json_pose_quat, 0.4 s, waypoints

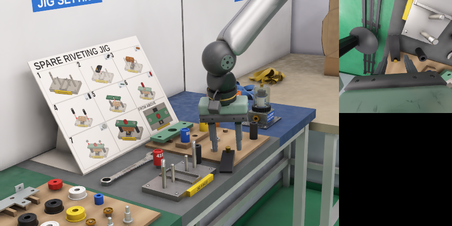R 410 351 52, 1 -17 -99, 93 37 -6, 47. Camera -113 1349 495, 54 -78 -30, -83 -56 -4
{"arm": {"position": [0.410, 0.351, 0.052], "rotation": [0.050, 0.559, 0.825, -0.069], "gripper": 0.047}}

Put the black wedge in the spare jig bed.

{"arm": {"position": [0.410, 0.348, 0.030], "rotation": [0.050, 0.562, 0.823, -0.069]}}
